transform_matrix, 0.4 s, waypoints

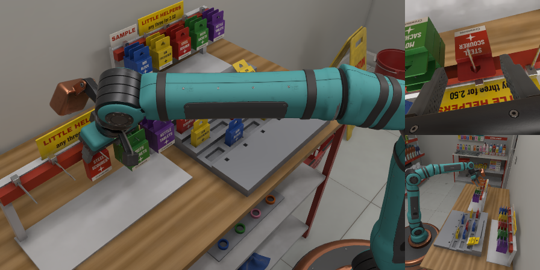R 759 219 227, 44 -16 -88, 34 94 -1, 69. Camera 313 716 854, 28 -68 -68, -91 -40 2
matrix: -0.831 0.336 0.443 0.759 0.294 0.942 -0.163 0.219 -0.472 -0.006 -0.881 0.227; gripper: 0.069

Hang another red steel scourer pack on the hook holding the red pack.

matrix: -0.831 0.336 0.443 0.713 0.294 0.942 -0.162 0.204 -0.472 -0.005 -0.882 0.271
